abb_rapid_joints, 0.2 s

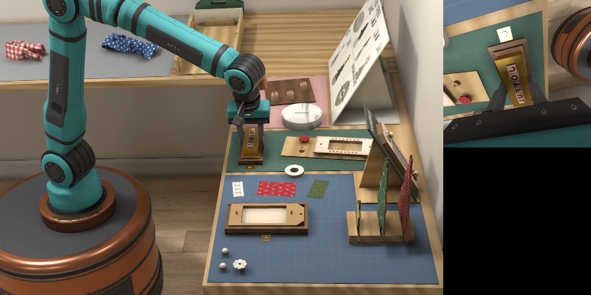R joints 18 10 101 10 73 -115, 702 -168 841, -1 18 -98, -100 -6 0, 43. Camera 983 -1813 1862, -18 83 -53, 98 17 -8
MoveAbsJ [17.9,9.7,101.3,9.9,72.7,-114.8], vmax, fine, tool0;
g_MoveTo 42.6;

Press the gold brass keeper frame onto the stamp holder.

MoveAbsJ [17.8,9.8,101.4,9.9,72.5,-114.8], vmax, fine, tool0;
g_MoveTo 32.6;
